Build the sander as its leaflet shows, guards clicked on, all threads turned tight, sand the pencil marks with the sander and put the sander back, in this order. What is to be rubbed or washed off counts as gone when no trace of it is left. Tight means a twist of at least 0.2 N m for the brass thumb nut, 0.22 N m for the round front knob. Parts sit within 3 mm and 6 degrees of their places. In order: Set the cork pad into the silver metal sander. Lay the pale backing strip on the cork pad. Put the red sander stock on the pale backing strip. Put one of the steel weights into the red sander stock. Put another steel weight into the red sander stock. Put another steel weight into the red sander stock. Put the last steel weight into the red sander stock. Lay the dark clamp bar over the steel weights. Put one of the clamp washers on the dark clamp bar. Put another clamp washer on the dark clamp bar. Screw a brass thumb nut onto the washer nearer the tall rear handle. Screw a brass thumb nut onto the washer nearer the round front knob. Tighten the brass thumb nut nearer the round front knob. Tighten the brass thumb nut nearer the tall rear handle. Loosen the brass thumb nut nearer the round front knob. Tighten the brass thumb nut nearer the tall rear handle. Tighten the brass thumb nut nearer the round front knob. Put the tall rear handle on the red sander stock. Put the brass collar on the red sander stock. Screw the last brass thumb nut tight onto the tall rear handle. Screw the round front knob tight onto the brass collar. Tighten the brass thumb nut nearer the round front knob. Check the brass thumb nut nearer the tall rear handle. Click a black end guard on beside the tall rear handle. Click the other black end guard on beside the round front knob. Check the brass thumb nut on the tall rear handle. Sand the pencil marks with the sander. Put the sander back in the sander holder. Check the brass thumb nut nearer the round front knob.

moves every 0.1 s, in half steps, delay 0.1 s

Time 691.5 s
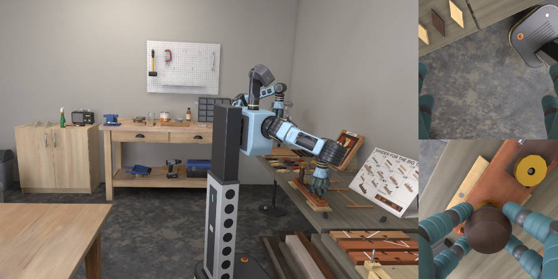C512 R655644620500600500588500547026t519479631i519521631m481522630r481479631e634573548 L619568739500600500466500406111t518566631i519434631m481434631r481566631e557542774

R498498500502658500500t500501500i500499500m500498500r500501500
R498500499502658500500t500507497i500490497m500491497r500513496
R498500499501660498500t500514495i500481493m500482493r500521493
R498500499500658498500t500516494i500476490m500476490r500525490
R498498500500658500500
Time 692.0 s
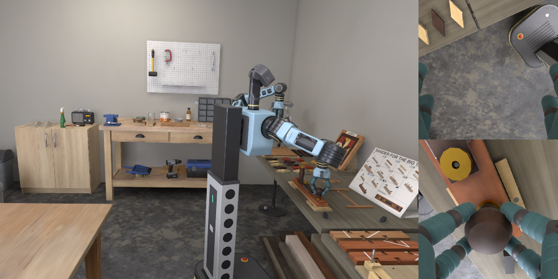C512 R655644620500600500583500444020t519482630i519519630m481519630r481481630e633575548 L619568739500600500466500406111t518566631i519434631m481434631r481566631e557542774

R498498500500658500500r500522491e502500501
R498498500500658500500
R498498500500660500500
R498498500500660500500
R498498500500658498500
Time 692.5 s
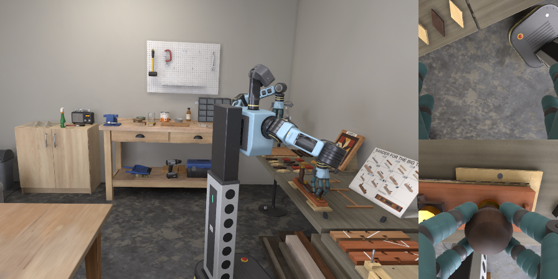C512 R655644620500600500490500401019t519483630i519518630m481519630r481482630e633575548 L619568739500600500466500406111t518566631i519434631m481434631r481566631e557542774

R498498500500658498500
R496498501500658500500
R496498501500658500500
R496498501500658500500
R496498501500658500500
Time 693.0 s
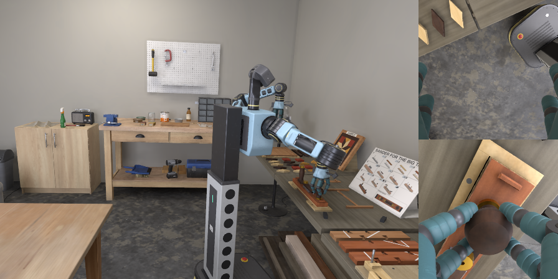C512 R655644620500600500407500462019t519483630i519518630m481519630r481482630e632577548 L619568739500600500466500406111t518566631i519434631m481434631r481566631e557542774

R498498500500658500500
R498498500500658500500e500502502
R498498500500658500500
R498498500500660498500
R498496500500660498500
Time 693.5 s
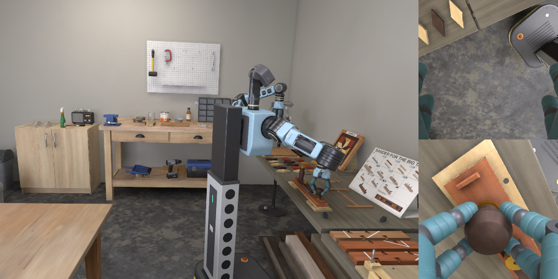C512 R655644620500600500423500564019t519483630i519518630m481519630r481482630e632578548 L619568739500600500466500406111t518566631i519434631m481434631r481566631e557542774

R498496500500652500500
R498496500500610500500
hold
R498496500500526500500
hold
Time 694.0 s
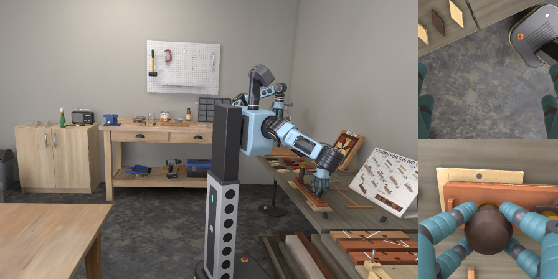C512 R655644620500600500492500600019t519483630i519518630m481519630r481482631e631579548 L619568739500600500466500406111t518566631i519434631m481434631r481566631e557542774

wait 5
R499494502
hold
hold
hold
R499494502500486498500t499506498i500489496m500489496r500511496
R499494502500468500500t500501500i500499500m500501500r500501500
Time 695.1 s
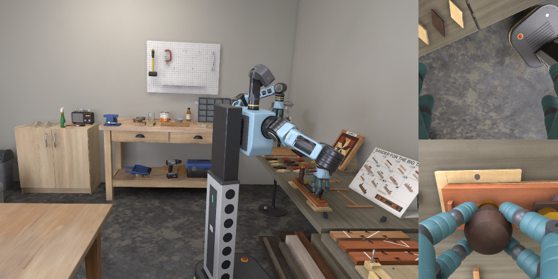C512 R655644620500600500494500600019t519483630i519518630m481519630r481482631e631579548 L619568739500600500466500406111t518566631i519434631m481434631r481566631e557542774

R499494502500428500500t500498500i500502500m500502500r500498500
R498494500500390500500t500496500i500504500m500504500r500497500
R498496500500360500500t500492500i500508500m500508500r500493500
R498498500500346500500t499492500i500509500m500509500r500492499
R498500500500342500500t499492500i500506500m500507500
